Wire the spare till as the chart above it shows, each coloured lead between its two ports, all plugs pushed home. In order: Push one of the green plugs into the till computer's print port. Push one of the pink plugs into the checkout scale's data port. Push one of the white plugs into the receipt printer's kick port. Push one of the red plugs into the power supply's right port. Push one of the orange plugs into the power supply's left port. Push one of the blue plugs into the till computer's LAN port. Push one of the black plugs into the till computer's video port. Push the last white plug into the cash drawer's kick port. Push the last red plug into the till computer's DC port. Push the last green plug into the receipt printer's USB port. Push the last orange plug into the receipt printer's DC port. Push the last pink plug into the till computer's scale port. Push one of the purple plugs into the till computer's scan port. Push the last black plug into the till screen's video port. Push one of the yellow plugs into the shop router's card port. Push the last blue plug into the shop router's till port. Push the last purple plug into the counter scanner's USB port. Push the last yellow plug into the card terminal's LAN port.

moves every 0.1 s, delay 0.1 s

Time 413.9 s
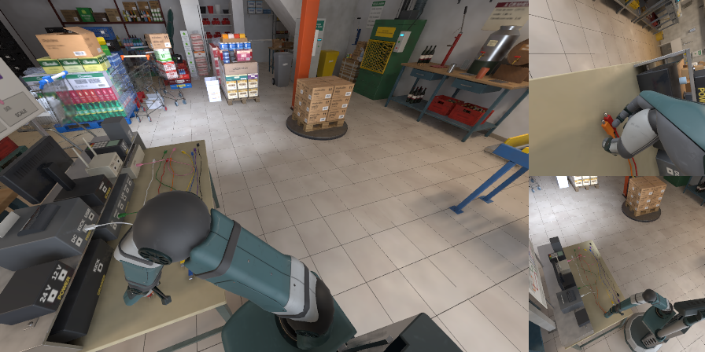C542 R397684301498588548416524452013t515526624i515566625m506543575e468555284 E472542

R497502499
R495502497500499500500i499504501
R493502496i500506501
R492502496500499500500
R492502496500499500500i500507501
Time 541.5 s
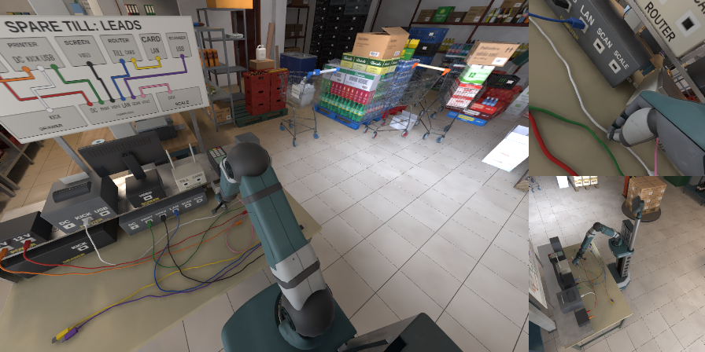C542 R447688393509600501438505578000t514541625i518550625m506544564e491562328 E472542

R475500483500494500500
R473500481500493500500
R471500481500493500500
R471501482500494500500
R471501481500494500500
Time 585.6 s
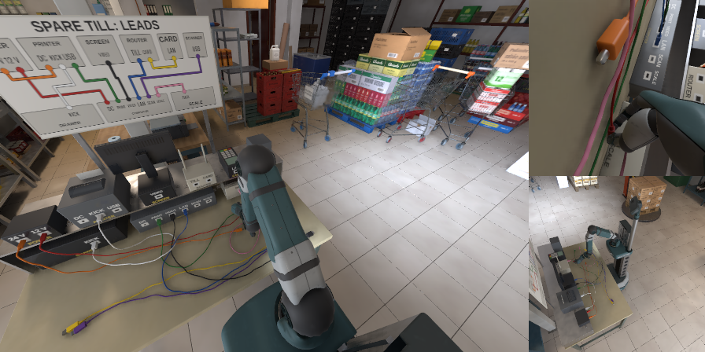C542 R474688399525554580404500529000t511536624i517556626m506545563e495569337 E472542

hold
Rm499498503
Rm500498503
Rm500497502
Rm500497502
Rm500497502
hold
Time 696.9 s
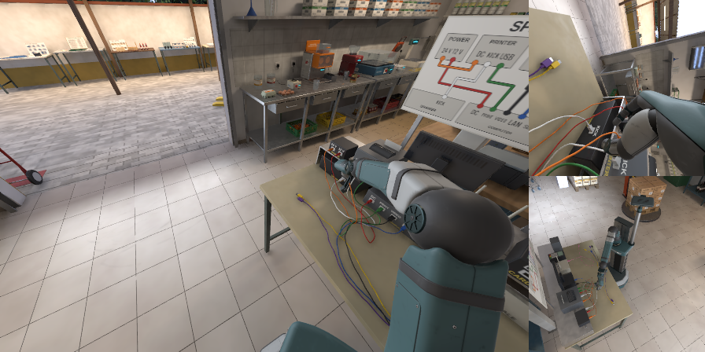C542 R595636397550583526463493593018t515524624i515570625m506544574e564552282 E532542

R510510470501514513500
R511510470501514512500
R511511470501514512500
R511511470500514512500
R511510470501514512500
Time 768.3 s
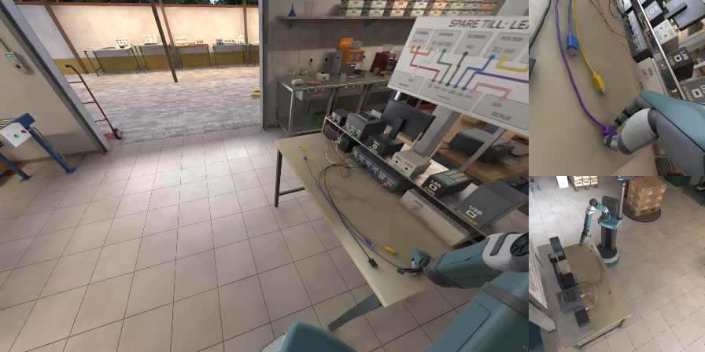C542 R650687315525596487547500588006t515530625i516559626m506543574e597557269 E532542

R499501501499496497500t500509497i501492497
R499501502497491493500t500506499i501495499m500500497
R498502503496488490500m500500497
R499502504496487489500t501508498i501494498m500500497
R498503504496487489500t501510497i501492497m500500497
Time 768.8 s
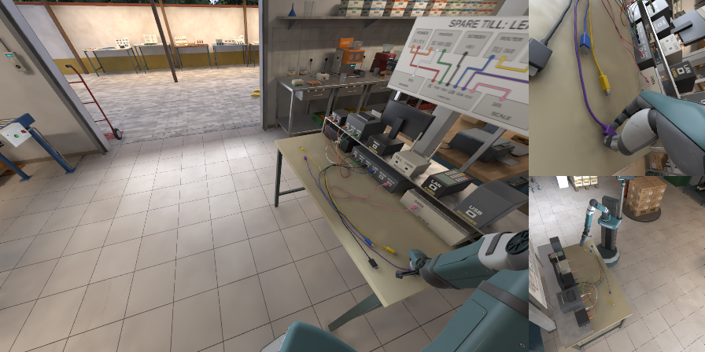C542 R650687316537592487535499594006t515530625i516558626m506544570e597558270 E532542

R498503504496488488500t501511497i501491497m500500497
R498503504497488487500t501512497m500500497
R498503504497488487500t501512496i502489496m500500497
R498503504498489487500m500500497
R498504505499490486500m500500497
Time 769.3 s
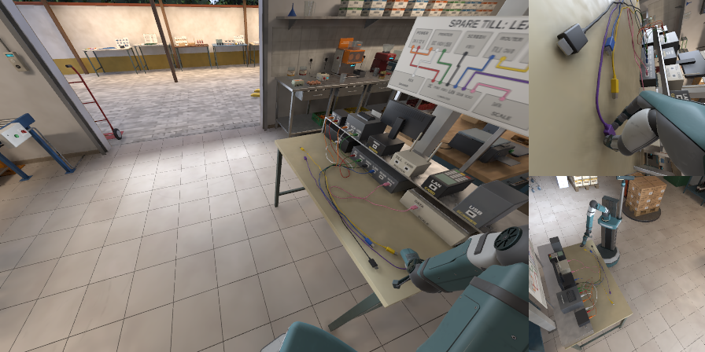C542 R650688318559580492513500599005t515531624i516558625m506544566e597560272 E532542

R498504504499490485500t502512497m500501498
R499504504499491484500
R499504504500491484500
R499503505500492484500
R499503503500495488500
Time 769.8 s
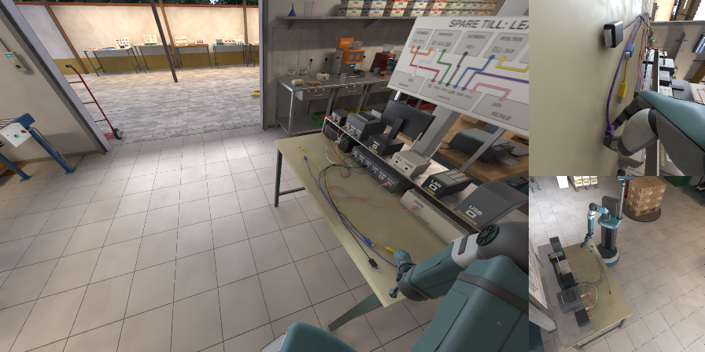C542 R650688321579561503496500600006t515530624i516557625m506545563e599566277 E532542

hold
R500501501500499498500
hold
hold
Rt503521493i503483494
Rt504528489i504477489
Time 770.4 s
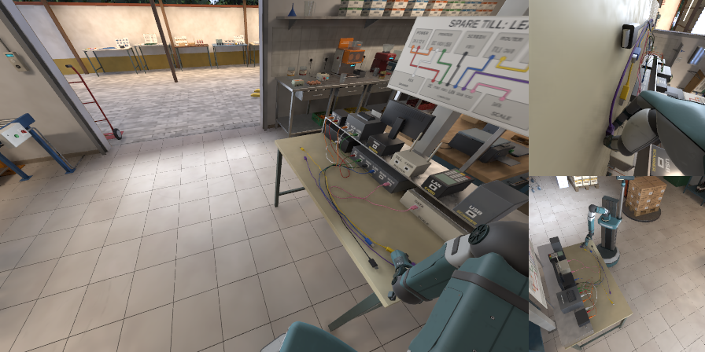C542 R650688322584554506493500600006t515530624i516557625m506545563e601569280 E532542

R500501500i504476489
Rt504528489i504475489
hold
hold
Rt505528489m500498500
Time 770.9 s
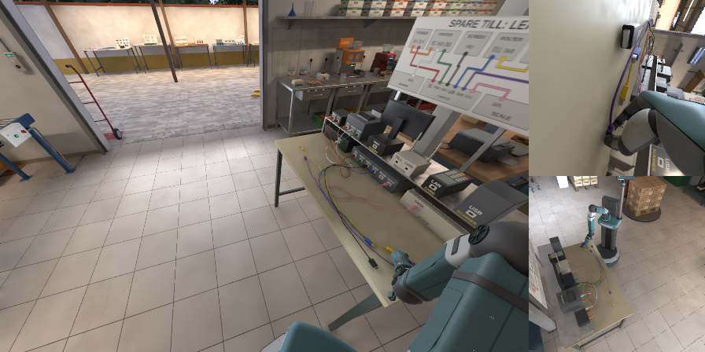C542 R650688322584554506493500600004t515532624i516557625m506545563e601569280 E532542

Rm499497503
hold
Rm499498504
Rm500498503
Rm500498503
Rm500497503
hold
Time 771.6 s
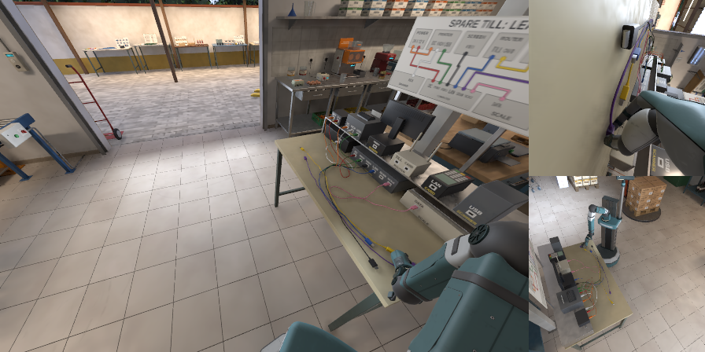C542 R650688322584554506493500600002t515532624i516557626m506539569e601569280 E532542

hold
hold
R501494500
R501487500
R500480500
R499475500
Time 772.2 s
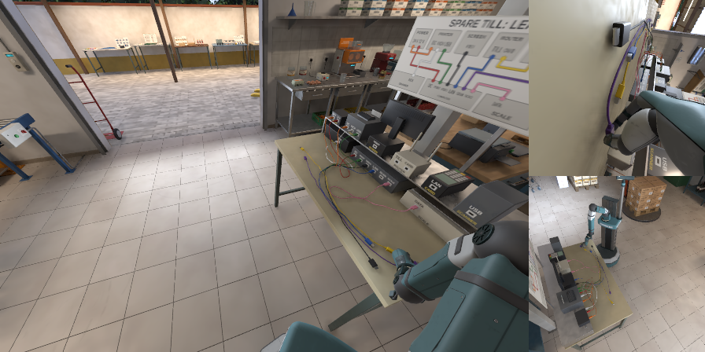C542 R650685322584554506493500600001t516532624i516558626m506538570e599567278 E532542

R497467504501500501500
R494461508502500503500
R487461516503499505500
R481465523503498506500
R479471525503497507500
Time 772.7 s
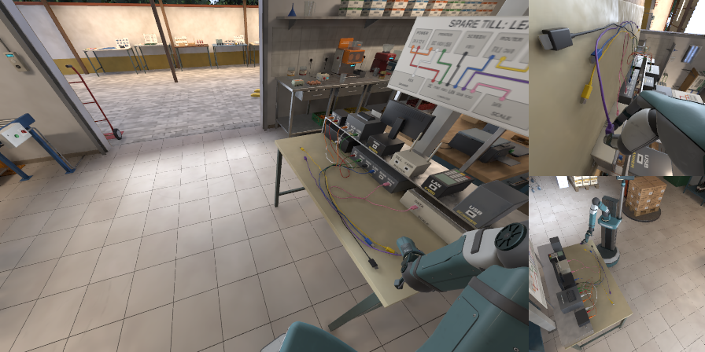C542 R646667327581558509491497600001t516532624i516558626m506538570e589553270 E532542

R481478523503498507500
R484484519503498505500
R487488515502499504500
R493494509
R497497504501500501500
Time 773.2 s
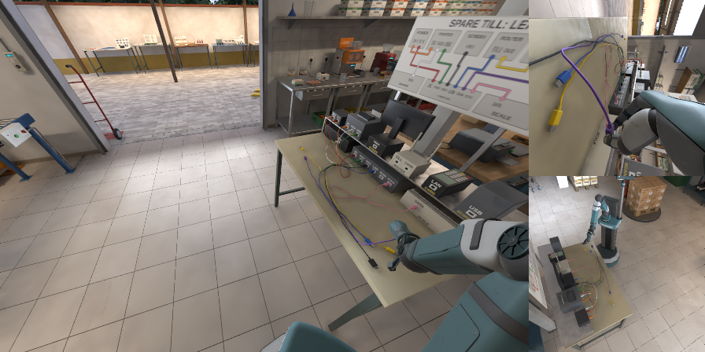C542 R638657337574565515489491599001t516532624i516558626m506538570e579546265 E532542

R499500501
hold
hold
hold
B504500500
B516500500
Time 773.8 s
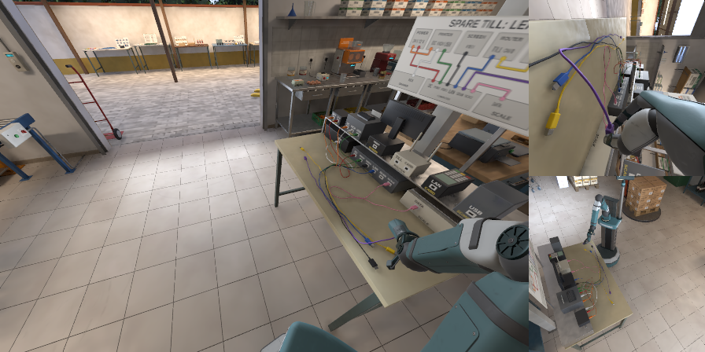C542 R637657337574566515489490599001t516532624i516558626m506538570e578546265 E532542

B532500499
B545500498
R502502502499500500500 B551500497
B551500497
B543500497
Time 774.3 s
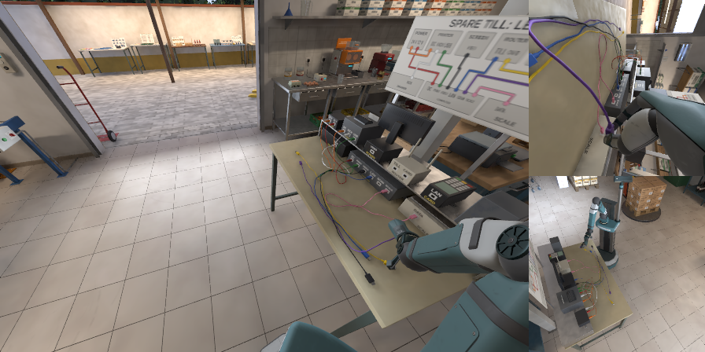C542 R637657337574566515488491599001t516532624i516558626m506538570e577546263 E532542

B530500498
hold
hold
R498498498
hold
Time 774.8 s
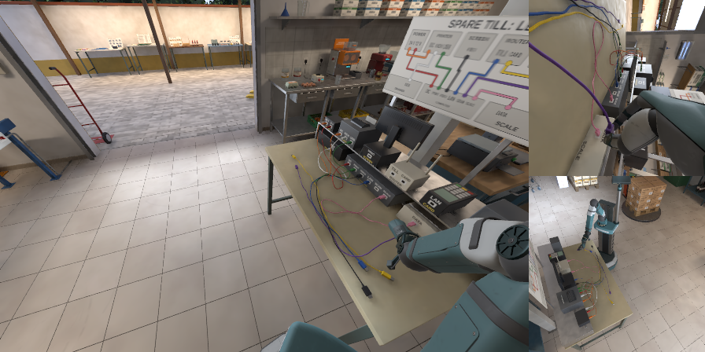C542 R638657337574566515488491599001t516532624i516558626m506538570e579546266 E532542

hold
hold
hold
hold
R496499512500498500500
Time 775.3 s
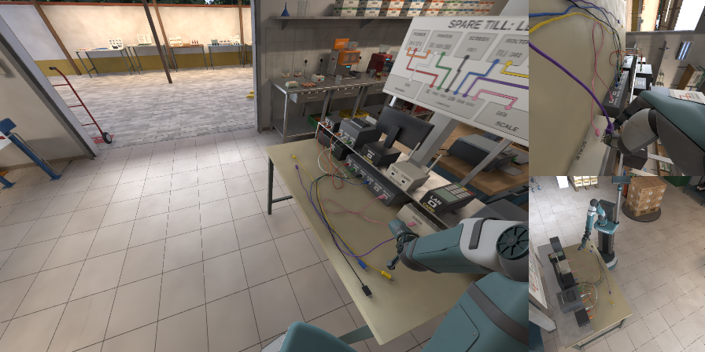C542 R637657337574566515488491599001t516532624i516558626m506538570e579546265 E532542

R491497524500496500500
R487496534500494500500
R485496541500493500500
R484497546501493500500
R484498548501493500500
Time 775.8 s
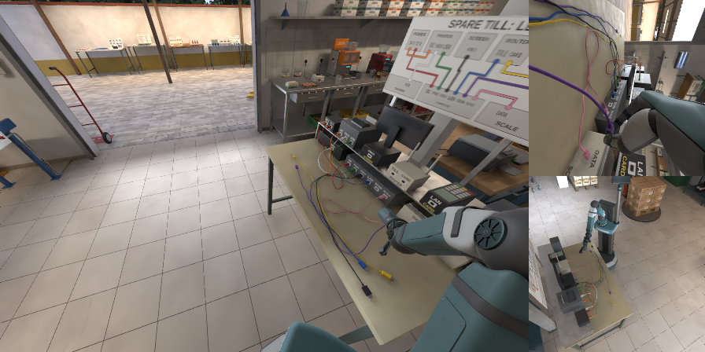C542 R632656353572566521479491597001t516532624i516558626m506538570e577548270 E532542

R485502548500493500500
R487507549500494500500
R490512549500495500500
R493516548500495500500
R495519547500496500500
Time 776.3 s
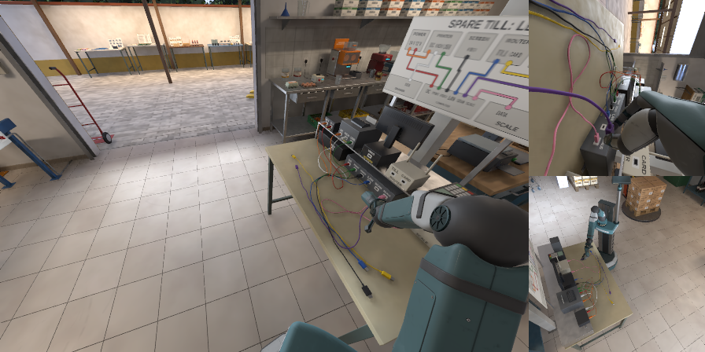C542 R627659379570566529469491595001t516532624i516558626m506538570e577556282 E532542

R498522545501497500500
R500524545501497500500
R503524544
R509523543500498499500
R514520539
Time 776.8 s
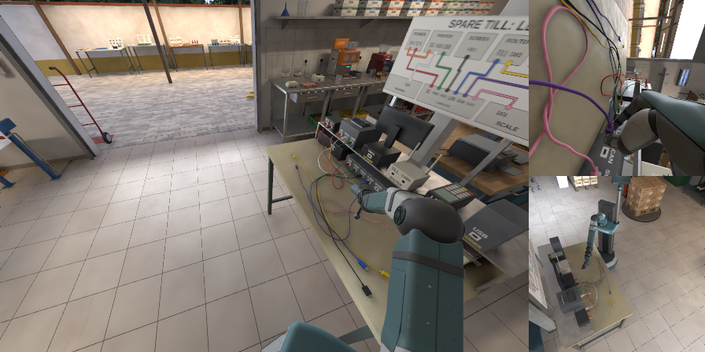C542 R628671403568566532464491593001t516532624i516558626m506538570e580575297 E532542

R519515530500500499500
R521510520500501499500
R520505512
R517503508500501499500
R513503506
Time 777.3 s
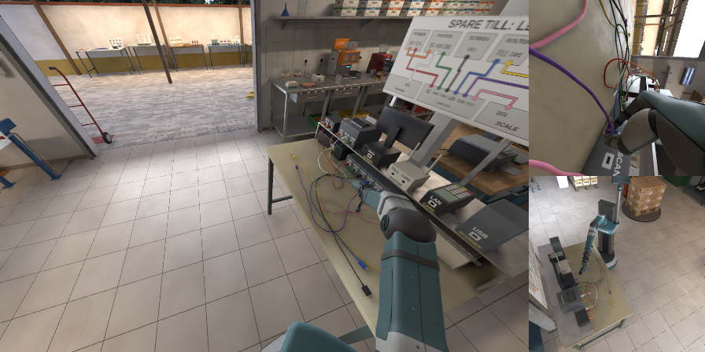C542 R638677415570565531465493594001t516532624i516558626m506538570e584593304 E532542

R510502505501501500500
hold
hold
R500500500
hold
hold
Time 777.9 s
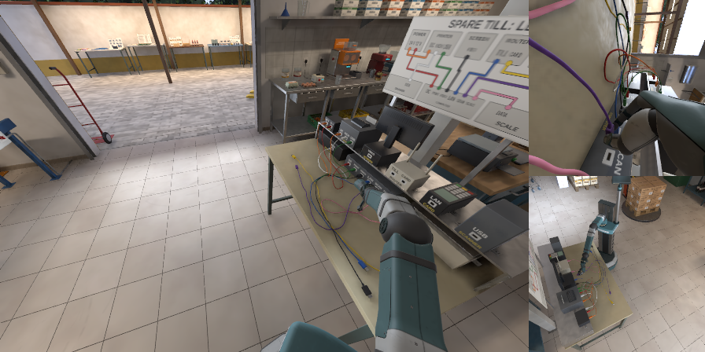C542 R642678417570564530466493594001t516532624i516558626m506538570e586598305 E532542

hold
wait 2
R511500500498501499500
R522499500497502499500
R522500501
R516500503499501499500
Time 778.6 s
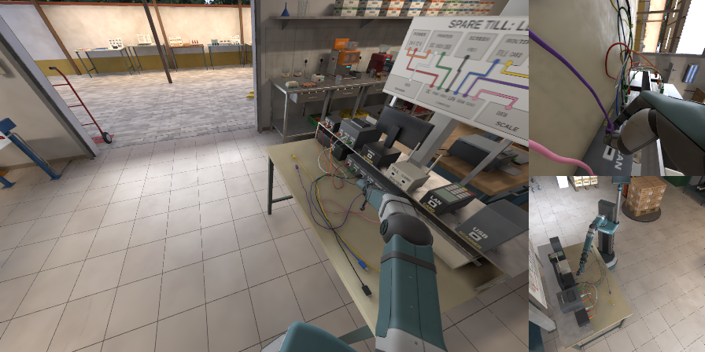C542 R646678417571565528467495594001t516532624i516558626m506538570e588600305 E532542

R510499504
R507500502
R506500501500501500500
R505500501
R504500501
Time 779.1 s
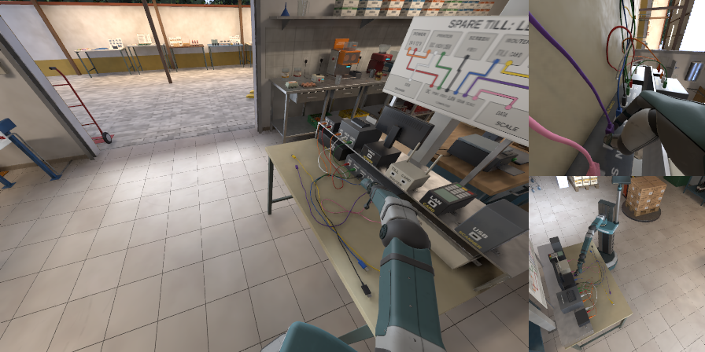C542 R652678418572564526469496595001t516532624i516558626m506538570e590606305 E532542

R504500501
hold
hold
hold
hold
hold
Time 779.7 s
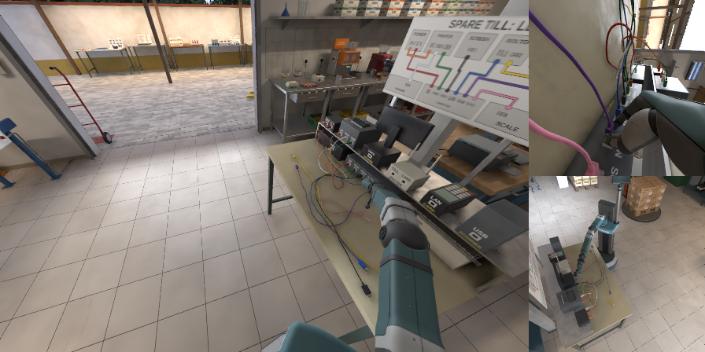C542 R653678418572564526469496595000t518533624i516558626m506538570e590607305 E532542

R503501500
R504501499
R505501499
hold
R505501500
hold
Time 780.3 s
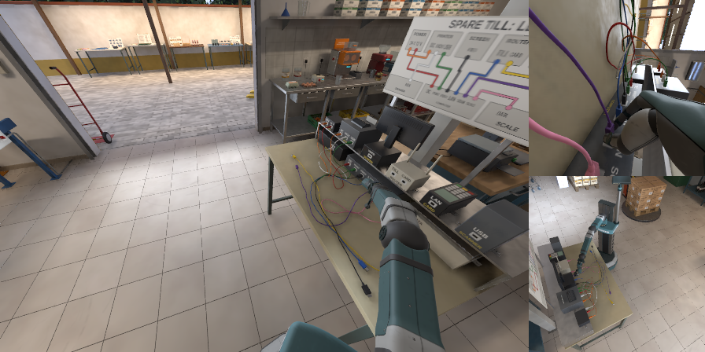C542 R653678418572564526469496595000t518533624i516558626m506538570e591607305 E532542

hold
hold
hold
R508500500498500500500
R511500499496500500500
R514501499497501500500
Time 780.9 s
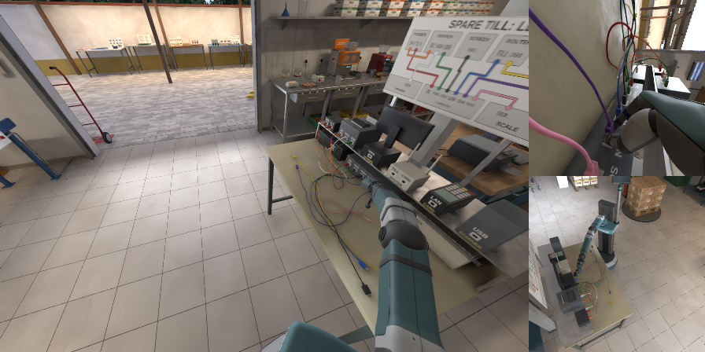C542 R654678418572565525469498595000t518533624i516558626m506538570e591608305 E532542

R516502499
R516504498
R512504497500501500500
R511502499m500498503
R511501500
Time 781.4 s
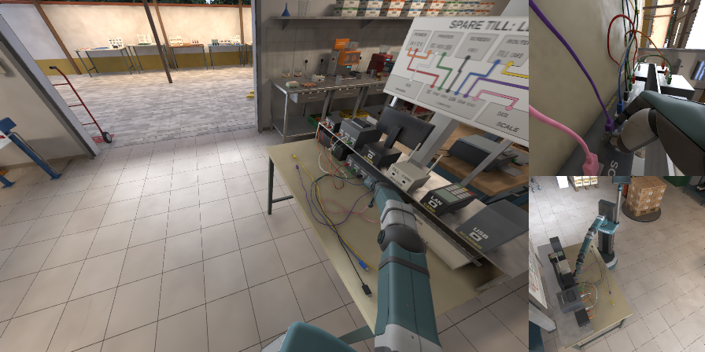C542 R657678419572565523469500595000t519535623i515560626m506538570e592613305 E532542

R513501499500501500500m500498503
R513502499i503483494m500498504
hold
R513502498
R512503499
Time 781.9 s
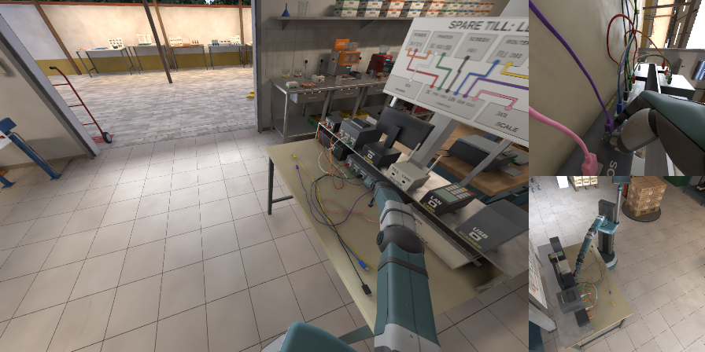C542 R657677419572566523469501595000t519535623i516560626m506535576e592614306 E532542

hold
R512503499
R507502500
R502501500500500500500
R500500500
R499500499500499499500
